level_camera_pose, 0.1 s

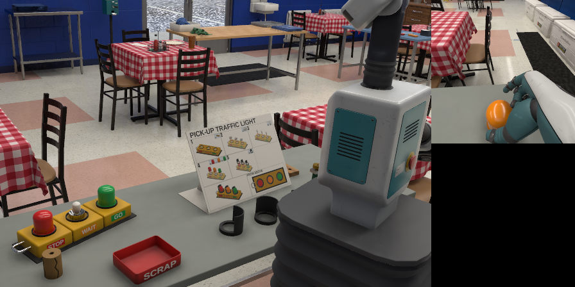R 663 779 1784, -12 82 56, 98 0 21, 51, tips 15 2 125, 15 92 126, 6 44 74, -10 40 66, -21 39 59. Base. Camera 854, 2 37 93, 100 -4 0
R666695696488582556598500521051t500500500i500500500m500500500r500500500l500500500 B500500500

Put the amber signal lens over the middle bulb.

R666700696488582556598500521051m500500499r500501500l499500500
